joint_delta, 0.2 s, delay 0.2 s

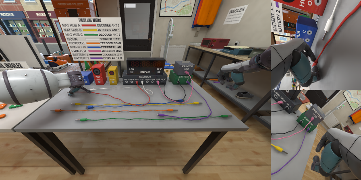R joints 143 83 -93 118 63 -73 33, 699 -500 145, 10 -25 -96, 99 0 10, 5, tips 24 40 134, 26 76 135, 9 54 93. L joints 132 59 -105 102 33 -83 46, 835 485 5, -2 67 -74, -99 -12 -9, 6, tips 23 -39 132, 27 -78 135, 9 -54 93. Torso joints 280. Base. Head 0 33. Camera 266 0 399, 84 0 -55, 0 -100 0

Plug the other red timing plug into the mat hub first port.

R500499500499500500500500t500500500i500500500m500500501 L498499499498500502500494t501495501i500505500m500500500 B500500500
